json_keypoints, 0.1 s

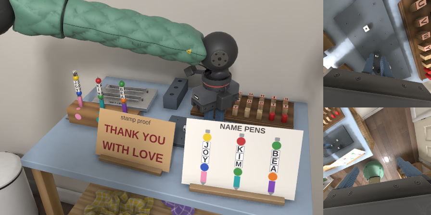R 717 -256 327, 0 0 -100, 0 -100 0, 110. L 803 78 49, 0 0 -100, 87 -49 0, 20. Camera 154 -184 553, 71 46 -54, 52 -85 -3
{"right": {"points": [717.7, -256.2, 447.5, 717.5, -191.3, 327.4, 717.5, -321.3, 327.5]}, "left": {"points": [803.4, 78.2, 169.3, 820.7, 67.9, 49.3, 786.0, 87.4, 49.2]}}

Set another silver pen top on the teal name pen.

{"right": {"points": [717.6, -256.5, 447.4, 717.3, -191.7, 327.4, 717.4, -321.7, 327.5]}, "left": {"points": [803.2, 78.0, 164.9, 820.4, 67.8, 44.9, 785.7, 87.2, 44.9]}}
